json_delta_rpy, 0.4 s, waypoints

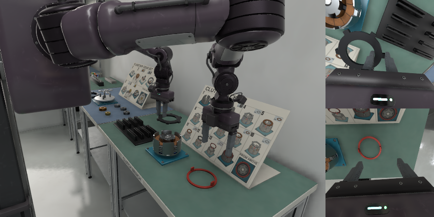R 476 -252 162, 0 0 -100, 4 -100 0, 88. L 526 153 124, 0 1 -100, -31 95 1, 26. Base. Camera -11 -661 495, 52 78 -33, 84 -54 3

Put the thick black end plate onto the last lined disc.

{"right": {"position": {"x": 0.5, "y": 0.1, "z": 0.1}, "rotation": {"roll": 0.0, "pitch": -0.1, "yaw": 0.0}}, "left": {"position": {"x": -55.5, "y": -85.6, "z": 1.0}, "rotation": {"roll": -0.4, "pitch": 0.1, "yaw": -14.7}, "grip": 0.01}, "base": {"forward": -0.2, "left": -0.1, "turn_left": 0.0}}
